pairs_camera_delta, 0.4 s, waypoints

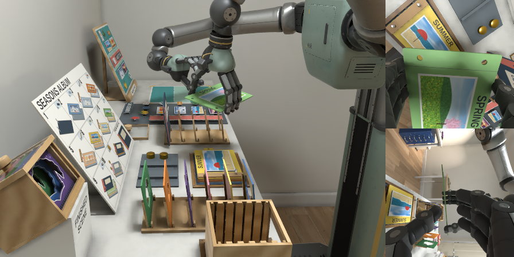R 24 -168 1180, 65 34 -68, 8 -92 -38, 20, tips 0 -20 145, 23 17 146, 0 18 146, -23 18 147. L 52 -83 1015, -12 88 47, -80 -36 48, 115, tips 0 68 146, 23 -65 147, 0 -65 147, -23 -65 146. Base. Camera 471, 1 -94 -35

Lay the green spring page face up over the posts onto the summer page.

R: position x=-33 y=-4 z=+14 rotation rx=+8.8 ry=-16.4 rz=+14.6 grip=+1 thumb thumb_x=+0 thumb_y=+0 thumb_z=+0 index index_x=+0 index_y=+0 index_z=+0 middle middle_x=+0 middle_y=+0 middle_z=+0 ring ring_x=+0 ring_y=+1 ring_z=+0 | L: position x=+23 y=+63 z=-40 rotation rx=-2.5 ry=-15.6 rz=-10.0 grip=-14 thumb thumb_x=+0 thumb_y=-13 thumb_z=+2 index index_x=+0 index_y=+6 index_z=+2 middle middle_x=+0 middle_y=+6 middle_z=+2 ring ring_x=+0 ring_y=+8 ring_z=+1 | base forward=+0 left=+0 turn_left=+0.0
